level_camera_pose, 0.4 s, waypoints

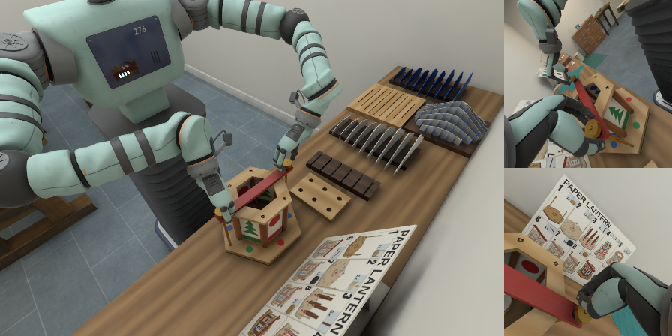R -89 488 308, 2 100 1, 44 0 -90, 0, tips 19 36 100, 18 45 106, 5 45 104. L 62 489 463, 0 100 0, 71 0 70, 34, tips 13 -17 104, 21 -63 105, 4 -63 106. Base. Camera 689, -5 74 67, 100 7 0
R478622327502600501544500410000t500500500i500500500m500500500 L515622366500600500571500570034t500500500i500500500m500500500 B500500500

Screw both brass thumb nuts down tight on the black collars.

R477622327t499522490i498485492m499488493 L515622366500600500571500570044t500506500i499495500m501496500
